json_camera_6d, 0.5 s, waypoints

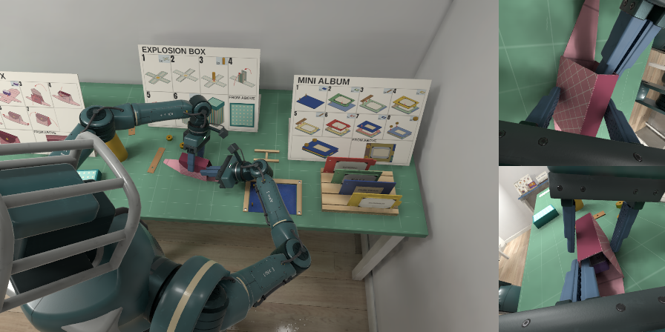R -149 18 1177, -90 1 44, 32 -68 66, 2. L -185 -10 1202, -14 84 52, -30 47 -83, 62. Base. Camera 1056, -3 -52 -85
{"right": {"position": [-0.149, 0.018, 1.177], "rotation": [-0.303, -0.736, -0.606, 0.320, -0.677, 0.663], "gripper": 0.002}, "left": {"position": [-0.185, -0.010, 1.202], "rotation": [0.942, 0.278, -0.187, -0.302, 0.465, -0.832], "gripper": 0.062}, "base": [0.000, 0.000, 0.000]}

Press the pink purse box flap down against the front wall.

{"right": {"position": [-0.149, 0.018, 1.179], "rotation": [-0.304, -0.734, -0.608, 0.328, -0.680, 0.656], "gripper": 0.000}, "left": {"position": [-0.186, -0.009, 1.196], "rotation": [0.941, 0.279, -0.191, -0.336, 0.705, -0.625], "gripper": 0.056}, "base": [0.000, 0.000, 0.000]}
